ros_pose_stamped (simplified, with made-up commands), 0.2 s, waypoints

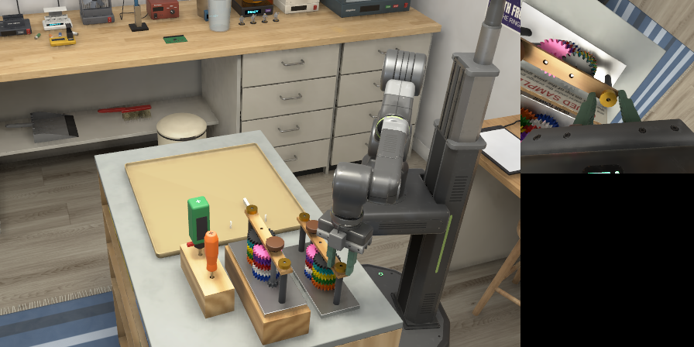R 318 559 128, 0 0 -100, -76 65 0, 35. Base. Camera 657 1629 1084, -12 -83 -55, -99 12 3
pose: {position: {x: 0.3177, y: 0.5587, z: 0.1279}, orientation: {x: 0.420, y: -0.907, z: -0.001, w: 0.002}}
gripper: {position: 0.0350}
base: {forward: 0.0000, left: 0.0000, turn_left: 0.000}

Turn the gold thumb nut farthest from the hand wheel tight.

pose: {position: {x: 0.3177, y: 0.5588, z: 0.1279}, orientation: {x: 0.419, y: -0.908, z: -0.001, w: 0.002}}
gripper: {position: 0.0000}
base: {forward: 0.0000, left: 0.0001, turn_left: 0.000}
